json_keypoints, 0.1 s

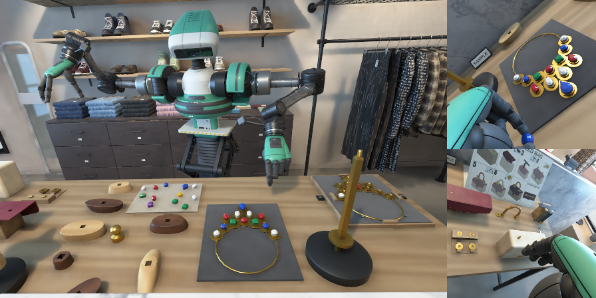R 449 -391 312, 0 0 -100, 94 -34 0, 96, tips 15 -12 123, 21 106 124, 4 106 125, -13 107 122, -28 104 102. L 462 397 69, 0 -1 -100, -97 -23 0, 4, tips 15 -33 124, 16 -59 125, 7 -44 65, -10 -42 57, -22 -41 52. Base. Camera 1066 452 421, -88 -29 -38, -31 95 -3
{"right": {"points": [449.0, -390.5, 431.6, 394.1, -370.8, 311.8, 503.1, -410.4, 311.5], "thumb": [14.9, -12.0, 123.1], "index": [21.1, 105.6, 124.2], "middle": [3.9, 106.3, 125.3], "ring": [-12.6, 106.7, 121.6], "little": [-28.1, 104.4, 102.2]}, "left": {"points": [461.3, 398.1, 189.2, 450.2, 394.5, 69.1, 473.3, 400.1, 69.2], "thumb": [15.2, -33.0, 124.3], "index": [15.6, -59.2, 125.5], "middle": [6.8, -44.3, 64.7], "ring": [-10.4, -42.5, 57.0], "little": [-21.8, -41.3, 51.9]}, "base": [0.0, 0.0, 0.000]}

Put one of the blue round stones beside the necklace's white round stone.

{"right": {"points": [448.8, -390.6, 431.6, 394.0, -370.9, 311.8, 503.0, -410.6, 311.5]}, "left": {"points": [444.4, 455.0, 188.8, 435.3, 450.9, 68.8, 454.3, 457.2, 68.8], "thumb": [16.0, -41.3, 122.1], "index": [16.9, -51.1, 123.0], "middle": [6.8, -44.2, 64.7], "ring": [-10.2, -41.9, 57.3], "little": [-21.4, -41.3, 51.8]}}
